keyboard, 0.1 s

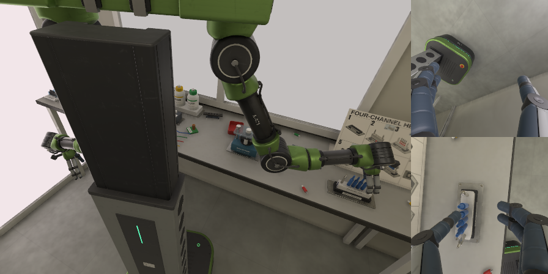R 698 685 578, 36 93 -9, -27 2 -96, 61, tips 0 -40 146, 12 38 146, -12 38 147. L -656 899 820, 23 97 -8, -30 15 94, 126, tips 0 75 145, 12 -74 147, -12 -74 147. Base. Camera 1663, 2 63 78, 100 -4 0

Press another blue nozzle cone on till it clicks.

R> d4 f1 s2 x1
